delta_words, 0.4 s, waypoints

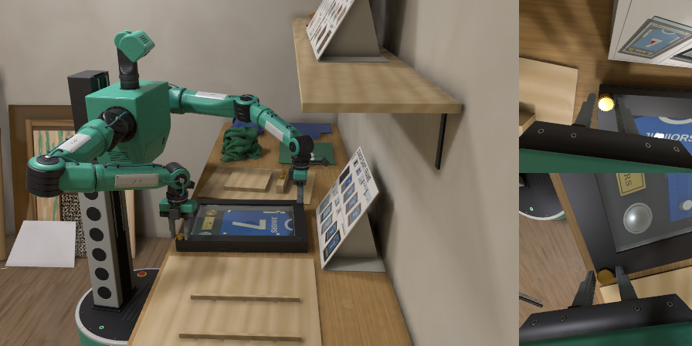R -263 776 1448, 0 100 1, 99 0 -15, 34. L 149 775 1737, 0 100 0, -14 0 -99, 33. Base. Camera 831, 0 36 93, 100 1 0

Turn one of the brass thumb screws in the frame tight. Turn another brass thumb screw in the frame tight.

R down 1 ccw 51 tipright 1 L right 0 ccw 51 B500500500
